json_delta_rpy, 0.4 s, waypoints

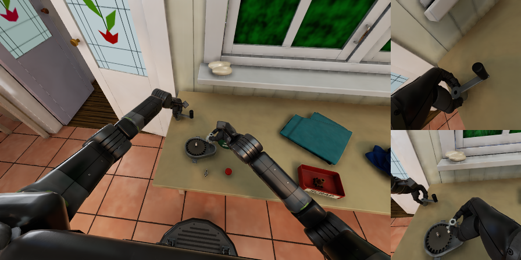R 481 -15 131, 19 61 -76, 95 -31 0, 5, tips 15 32 124, 16 59 125, 7 45 63, -10 42 56, -22 42 51. L 674 184 40, 0 0 -100, -98 17 0, 24, tips 15 -27 124, 23 -66 125, 6 -66 125, -10 -43 56, -22 -42 51. Base. Head 7 51. Camera 75 9 679, 61 8 -79, 12 -99 0

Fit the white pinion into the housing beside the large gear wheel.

{"right": {"position": {"x": 1.0, "y": -0.7, "z": -4.4}, "rotation": {"roll": -0.2, "pitch": -0.7, "yaw": -2.0}, "grip": 0.00, "thumb": {"thumb_x": 2.1, "thumb_y": 19.0, "thumb_z": -6.2}, "index": {"index_x": 2.9, "index_y": -18.6, "index_z": -7.2}, "middle": {"middle_x": 0.0, "middle_y": 0.0, "middle_z": -0.1}, "ring": {"ring_x": -0.5, "ring_y": -0.5, "ring_z": 0.5}, "little": {"little_x": 0.4, "little_y": 0.0, "little_z": -0.1}}, "left": {"position": {"x": 0.1, "y": 0.1, "z": -1.0}, "rotation": {"roll": 0.0, "pitch": 0.1, "yaw": 0.0}, "grip": 0.09, "thumb": {"thumb_x": 3.1, "thumb_y": -28.4, "thumb_z": -11.1}, "index": {"index_x": -2.0, "index_y": 13.3, "index_z": -4.1}, "middle": {"middle_x": -1.3, "middle_y": 14.3, "middle_z": -5.4}, "ring": {"ring_x": -0.1, "ring_y": -0.3, "ring_z": -0.5}, "little": {"little_x": 0.5, "little_y": 0.3, "little_z": 0.8}}, "base": {"forward": 0.1, "left": -0.1, "turn_left": 0.0}, "head": {"pan": -0.1, "tilt": 0.0}}
